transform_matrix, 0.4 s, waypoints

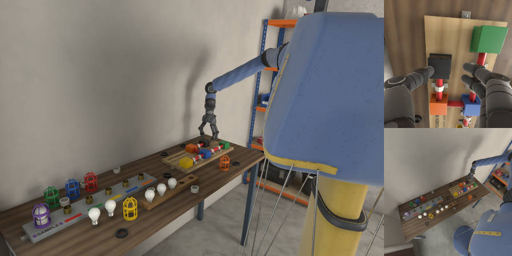R 503 -772 87, 0 2 -100, -90 45 1, 65, tips 0 -44 177, 15 43 178, -15 43 178. Base. Camera 239 964 744, 21 -92 -32, -97 -23 5
matrix: -0.446 -0.895 -0.005 0.503 -0.895 0.445 0.019 -0.772 -0.015 0.013 -1.000 0.087; gripper: 0.065; thumb: 0.000 -0.044 0.177; index: 0.015 0.043 0.178; middle: -0.015 0.043 0.178
base: 0.000 0.000 0.000

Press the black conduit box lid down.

matrix: -0.446 -0.895 -0.019 0.486 -0.895 0.445 0.033 -0.759 -0.021 0.032 -0.999 0.080; gripper: 0.066; thumb: 0.000 -0.045 0.177
base: 0.000 0.000 0.001
